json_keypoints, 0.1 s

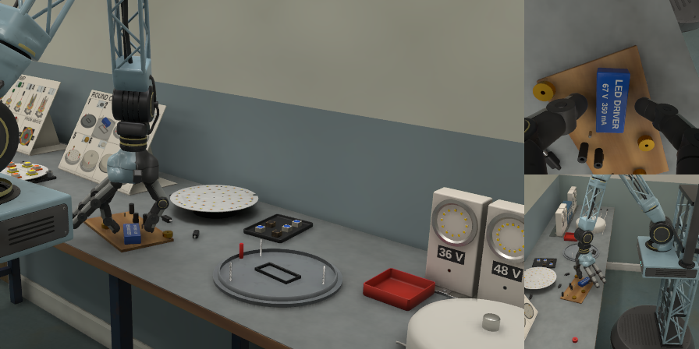R 491 94 44, -3 3 -100, -77 63 4, 53, tips 0 -39 175, 30 125 156, 0 37 178, -30 125 156. Camera -480 -1001 570, 77 58 -27, 61 -80 2
{"arm": {"points": [495.3, 91.1, 163.7, 519.4, 71.3, 42.2, 463.1, 117.6, 45.4], "thumb": [0.0, -39.4, 175.4], "index": [30.3, 125.2, 156.4], "middle": [0.0, 36.8, 177.9], "ring": [-30.3, 125.2, 156.4]}}

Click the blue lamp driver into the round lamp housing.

{"arm": {"points": [495.1, 91.2, 164.2, 517.0, 73.4, 42.9, 465.5, 115.6, 45.7], "thumb": [0.0, -35.9, 175.4], "index": [30.3, 125.8, 155.8], "middle": [0.0, 32.8, 177.9], "ring": [-30.3, 125.8, 155.8]}}
